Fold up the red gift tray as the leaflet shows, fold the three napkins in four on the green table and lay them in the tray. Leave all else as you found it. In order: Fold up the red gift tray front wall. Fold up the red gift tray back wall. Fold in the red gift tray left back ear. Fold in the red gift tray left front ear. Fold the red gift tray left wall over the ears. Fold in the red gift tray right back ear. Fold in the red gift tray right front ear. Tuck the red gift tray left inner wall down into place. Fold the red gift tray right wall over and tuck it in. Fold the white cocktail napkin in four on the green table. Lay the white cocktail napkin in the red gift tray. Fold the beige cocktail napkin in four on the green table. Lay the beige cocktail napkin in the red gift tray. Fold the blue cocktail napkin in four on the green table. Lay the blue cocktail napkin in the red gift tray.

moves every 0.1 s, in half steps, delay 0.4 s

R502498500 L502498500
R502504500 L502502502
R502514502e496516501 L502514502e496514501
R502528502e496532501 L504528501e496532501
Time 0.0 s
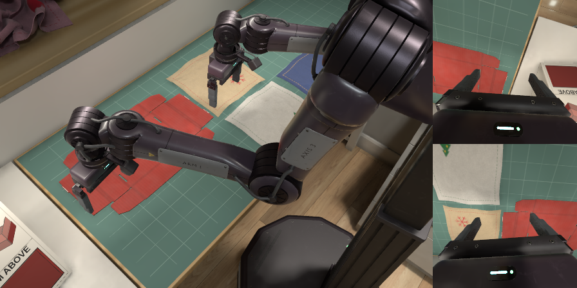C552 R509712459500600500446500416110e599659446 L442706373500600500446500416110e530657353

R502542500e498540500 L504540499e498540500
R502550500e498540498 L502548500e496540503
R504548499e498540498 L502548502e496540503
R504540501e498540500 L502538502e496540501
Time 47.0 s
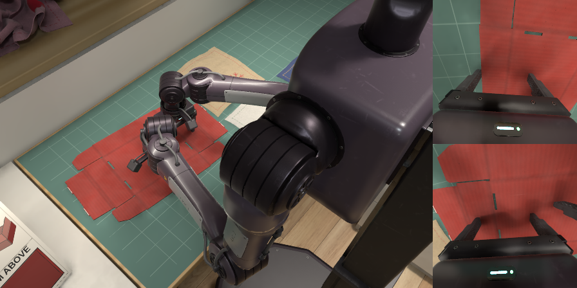C552 R474746443499600501425500434110e560679422 L467746408496600504435495575104e512687328

L495500504501500502497
hold
L493500505503500501497
hold
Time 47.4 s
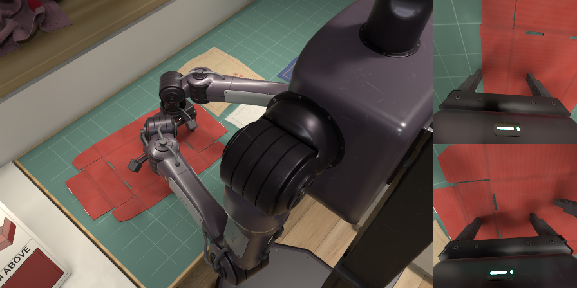C552 R474746443499600501425500434110e560679422 L468746408497600503435495575099e513687329

L494500507503500501497
hold
L492500507503500501497
hold
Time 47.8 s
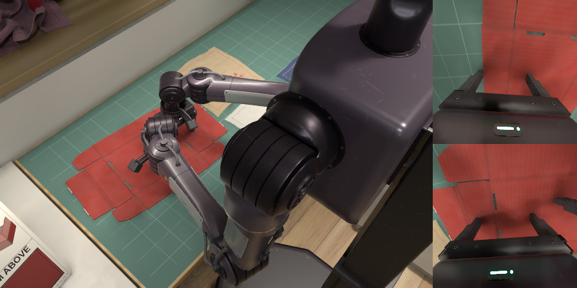C552 R474746443499600501425500434110e560679422 L468746408497600503434496575096e513687328

L492498507503500501497
hold
L490498508503500503497
hold
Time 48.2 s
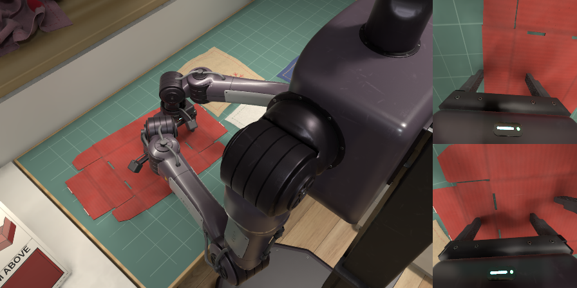C552 R474746443499600501425500434110e560679422 L468746407497600503435496576094e513687329

L490498508503498503497
hold
L491498510503500503497
hold
L491498510503500503497
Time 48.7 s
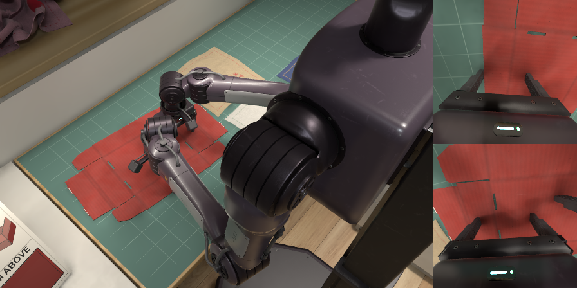C552 R474746443499600501425500434110e560679422 L468746407497600502434496575092e513687329

hold
L491498510503500503497
hold
L489498510503500503497
hold
L489498510505498502497
hold
L489498510503500503497
hold
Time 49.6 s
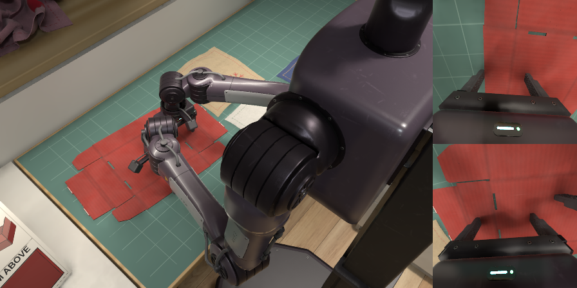C552 R474746443499600501425500434110e560679422 L468746407497600502435497576090e513687329

L489498510503500503497
hold
L489498510505500502497
hold
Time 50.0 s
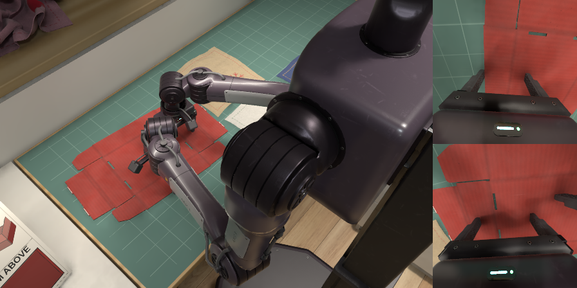C552 R474746443499600501425500434110e560679422 L468746407497600502434497575090e513687329

L489498510503500503497
hold
L489498510505498502497
hold
L489498510505500502497
hold
